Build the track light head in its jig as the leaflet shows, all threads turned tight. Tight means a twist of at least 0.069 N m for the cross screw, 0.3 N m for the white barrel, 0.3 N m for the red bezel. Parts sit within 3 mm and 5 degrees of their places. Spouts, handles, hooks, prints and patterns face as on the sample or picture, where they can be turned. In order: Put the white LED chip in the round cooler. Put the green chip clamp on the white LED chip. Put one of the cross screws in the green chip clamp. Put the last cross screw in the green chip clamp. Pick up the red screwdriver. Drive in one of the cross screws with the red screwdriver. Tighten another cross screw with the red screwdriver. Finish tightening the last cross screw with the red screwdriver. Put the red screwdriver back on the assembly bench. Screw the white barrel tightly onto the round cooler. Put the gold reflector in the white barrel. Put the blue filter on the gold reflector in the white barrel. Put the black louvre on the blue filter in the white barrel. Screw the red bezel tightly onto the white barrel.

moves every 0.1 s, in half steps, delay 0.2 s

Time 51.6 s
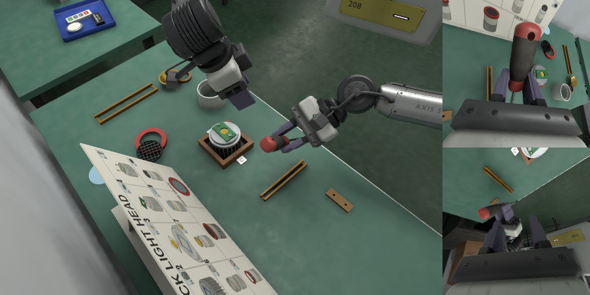C555 R506612358542591507482500598046e482578436 L524640348419555480458468585028e637605325

L476494537468518518500
L480496531468518518500
L485498524468518516500
L488498518468514516500
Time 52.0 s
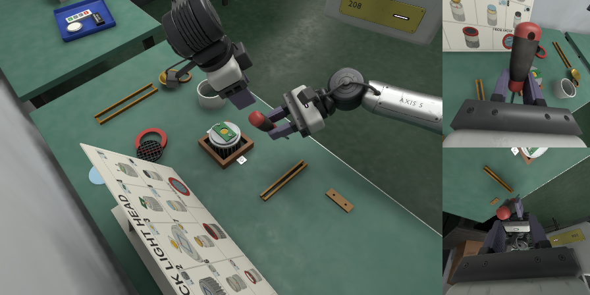C555 R506611358542591507482500598046e482578436 L518638357410540481473484595028e632610327

L495498509479508511500
L498500502493504505500
hold
hold
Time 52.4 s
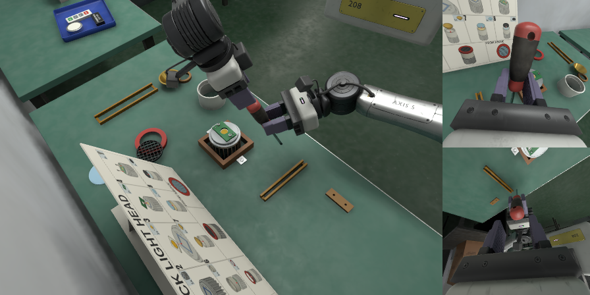C555 R506612358542591507482500598046e482578436 L516638360406528483482500598028e630614328

R506512501
R514528502e496504502 L500500500
R521542503500500502500
R525546503
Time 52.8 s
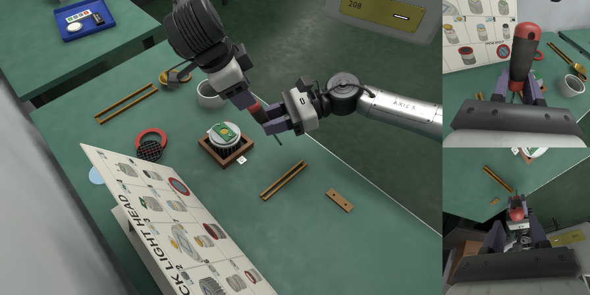C555 R507613358542591507482500598046e482578436 L516638360405528483483500599028e630614328

R523548505
R521542503
R517534504
R514528502500500502500
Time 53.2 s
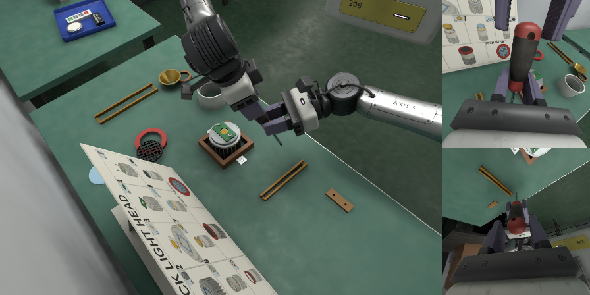C555 R511623359541591507482500598046e481581436 L516638360405528483483500598028e630614328

R512524502
R510520501
R504512501e500500500
Re500496502
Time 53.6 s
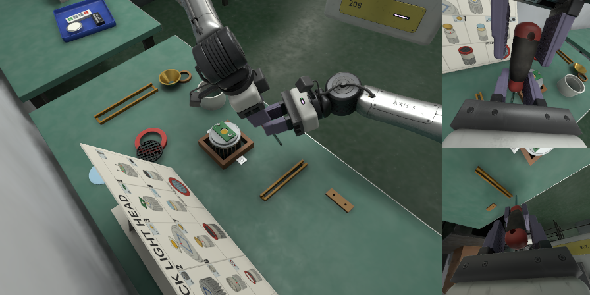C555 R514628360540591508482500598046e480584436 L516638360405528483483500598028e630614328

hold
R500500498500500500460
R500500498500500500460
R500500500500500500460
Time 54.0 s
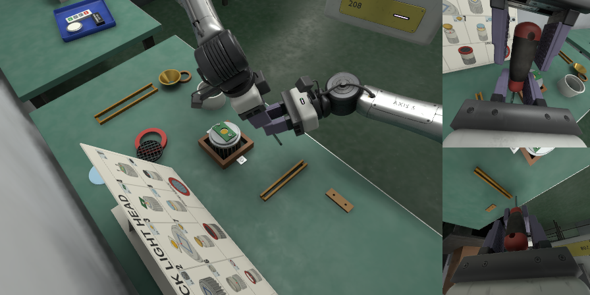C555 R515629360540591508482500598046e480584436 L516638360405528483483500598028e630614328

hold
hold
R500500500500500500461
hold
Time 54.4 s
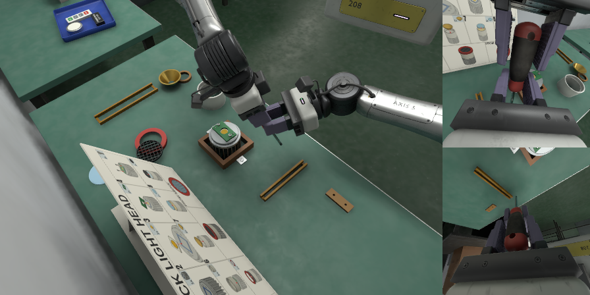C555 R515629360540591508482500598039e480584436 L516638360405528483483500598028e630614328

hold
hold
hold
L500500500500500500514
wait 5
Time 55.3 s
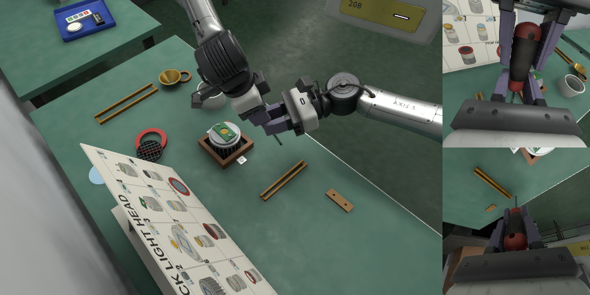C555 R515629360540591508482500598032e480584436 L516638360405528483483500598032e630614328

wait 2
L508498501
L523496503
R494496503499494504500 L545490508
R485494508491484511500 L568484512
